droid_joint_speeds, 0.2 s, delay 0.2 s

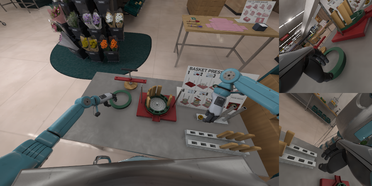R joints 38 61 -45 89 99 -106 -123, 320 -373 187, -3 3 -100, -82 57 4, 22, tips 15 28 125, 24 66 126, 7 66 125. L joints 24 26 -33 71 65 -35 -43, 519 176 53, 17 -16 -97, -72 66 -23, 36, tips 15 -22 124, 24 -72 125, 7 -72 125. Torso joints 408. Base. Head -3 53. Camera 112 -4 696, 60 -3 -80, -5 -100 0

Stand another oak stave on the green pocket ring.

[-0.26, 0.37, -0.05, -0.12, -0.20, 0.01, -1.03, 0.77, 0.000, 0.000, 0.000, 0.000, 0.000, 0.000, 0.000, 0.000, 0.000, 0.00, 0.00, 0.00, -0.01, 0.01, 0.00, -0.01, 0.63, 0.000, 0.000, 0.000, 0.000, 0.000, 0.000, 0.000, 0.000, 0.000, 0.000, 0.000, 0.000, 0.00, 0.00, 0.00]
